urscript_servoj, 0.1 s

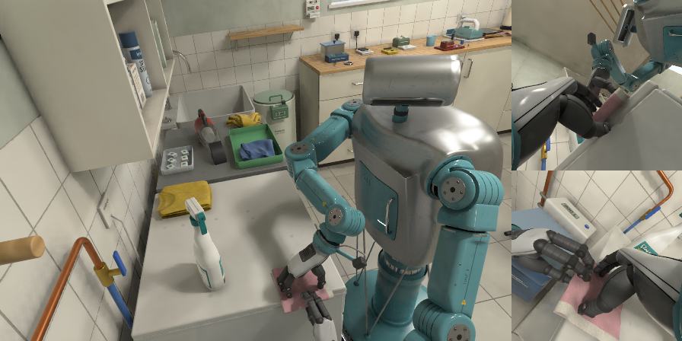R joints 94 -23 -91 71 45 -96 98, 473 190 866, 1 0 -100, 100 -9 1, 69, tips 14 3 125, 21 86 126, 4 87 125. L joints 33 27 -9 55 149 -103 -100, 474 225 854, 5 -99 -9, 1 9 -100, 35, tips 15 -22 124, 21 -71 126, 4 -72 125. Torso joints 206. Base. Camera 652 665 1555, -16 -83 -53, -96 25 -10
servoj([1.6480, -0.4078, -1.5852, 1.2441, 0.7857, -1.6743, 1.7055]) # right
rq_move(73) # right
set_thumb([0.014, 0.003, 0.125]) # right
set_index([0.021, 0.086, 0.126]) # right
set_middle([0.004, 0.087, 0.125]) # right
servoj([0.5845, 0.4738, -0.1553, 0.9598, 2.6082, -1.7935, -1.7400]) # left
rq_move(163) # left
set_thumb([0.015, -0.022, 0.124]) # left
set_index([0.021, -0.071, 0.126]) # left
set_middle([0.004, -0.072, 0.125]) # left
set_torso([0.206])
set_base([0.000, 0.000, 0.0000])

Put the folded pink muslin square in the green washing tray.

servoj([1.6419, -0.4139, -1.5905, 1.2328, 0.7821, -1.6725, 1.7121]) # right
rq_move(76) # right
set_thumb([0.015, 0.005, 0.125]) # right
servoj([0.5740, 0.4647, -0.1589, 0.9824, 2.6067, -1.7748, -1.7427]) # left
rq_move(164) # left
set_index([0.021, -0.072, 0.126]) # left
set_base([0.000, 0.000, -0.0003])
